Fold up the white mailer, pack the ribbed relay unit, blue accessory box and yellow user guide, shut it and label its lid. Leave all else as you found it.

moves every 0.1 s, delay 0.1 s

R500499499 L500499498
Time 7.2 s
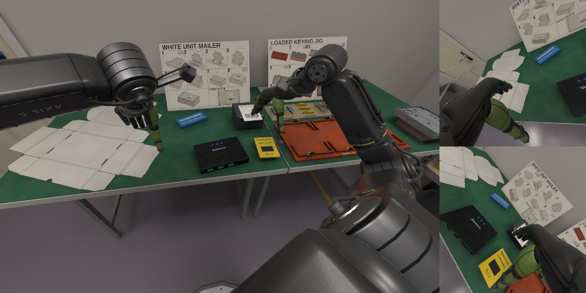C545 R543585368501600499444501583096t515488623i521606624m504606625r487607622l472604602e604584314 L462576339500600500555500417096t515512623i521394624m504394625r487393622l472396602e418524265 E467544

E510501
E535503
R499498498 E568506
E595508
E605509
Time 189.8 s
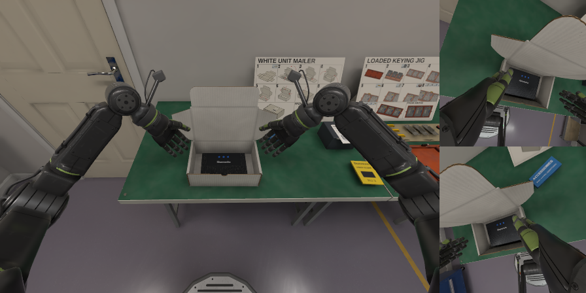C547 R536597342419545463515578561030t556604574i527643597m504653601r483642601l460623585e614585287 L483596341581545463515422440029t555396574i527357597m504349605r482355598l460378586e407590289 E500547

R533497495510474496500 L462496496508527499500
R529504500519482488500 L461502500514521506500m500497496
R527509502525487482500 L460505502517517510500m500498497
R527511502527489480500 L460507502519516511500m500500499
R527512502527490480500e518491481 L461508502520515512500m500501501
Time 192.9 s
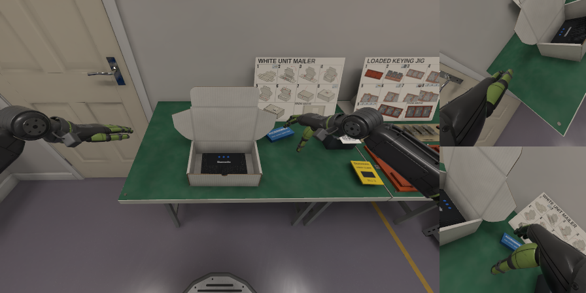C547 R576615368492598518459481589096t523494625i521606624m504608625r487611621l470607600e627580273 L415612346499600498459498409030t555396574i527357597m504347602r482355598l460378586e379577255 E500547

Rt493494498m500498500
Rt494497498r500498500 Lt502500500i500501501
Rt496499499 Lt516514508i499507508m500504504r500501501
Lt522541526i497520519m500514513r502508508l501502502
Lt506570542i495529522m500527518r503516514l505507508
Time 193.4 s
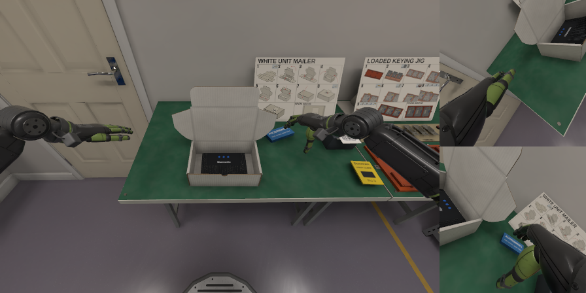C547 R576615368492598518459481589096t515488623i521605624m504606625r488607622l472604602e627580273 L415612346499600498459498409038t571411584i525365606m504352608r483358600l460378586e379577255 E500547

Lt466587542i496527518m500537517r504528519l509514514
Lt445575525m500528511r503526515l510515513
Lt452545507i499509504m500516504r502515508l506510508
Lt474522497m500508501r501510503l503505504
Lt488509497
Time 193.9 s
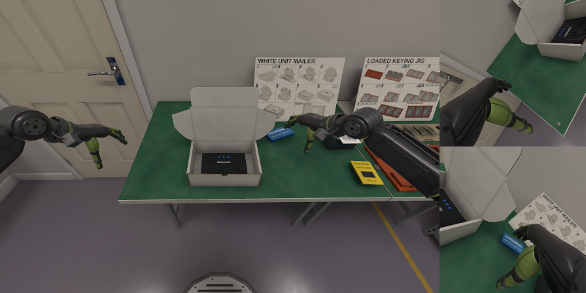C547 R576615368492598518459481589096t515488623i521605624m504606625r488607622l472604602e627580273 L415612346499600498459498409096t520508625i521393624m504391625r487389621l471395601e379577255 E500547

hold
B502497500
B509488500
L502499500 B518475501
B525464502
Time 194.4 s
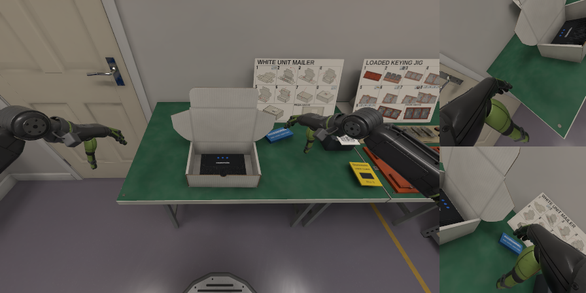C547 R577614369492598518459480589096t515488623i521605624m504606625r488607622l472604602e630580275 L416612347500600499459499409096t515512623i521394624m504393625r487393621l472397603e381577258 E500547

R507504503 B528460502
B526462501
B520471501
B510485500
hold
